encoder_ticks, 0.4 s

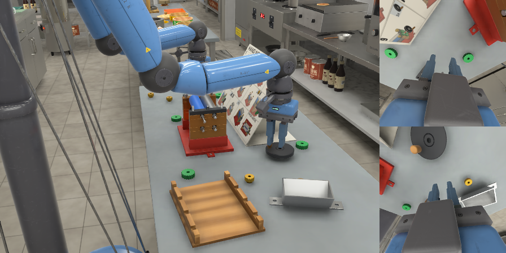R joints 5 17 77 0 -94 -43, 542 -259 99, 0 0 -100, 62 -79 0, 22. L joints 2 13 83 0 -96 -70, 518 234 102, 0 0 -100, -93 -38 0, 36. Torso joints 831. Base. Camera -30 -1057 600, 33 84 -42, 92 -38 -4
2110,2243,2920,2051,982,1553,22,2074,2194,2994,2046,957,1251,36,831,0,0,2048

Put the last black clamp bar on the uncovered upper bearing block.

2110,2240,2926,2051,980,1553,22,2074,2192,2999,2046,955,1251,36,831,30,-7,2047
